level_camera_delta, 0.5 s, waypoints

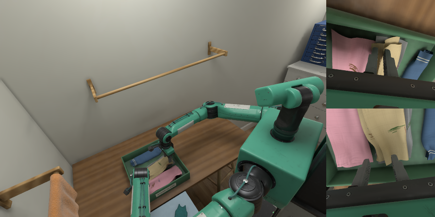R -84 863 632, -1 100 0, -54 -1 84, 43. L -251 903 502, -24 91 33, -52 -41 75, 12. Base. Camera 1730, -8 60 80, 99 13 0

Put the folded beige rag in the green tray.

R500500500 L505497492486502491504 B500500500
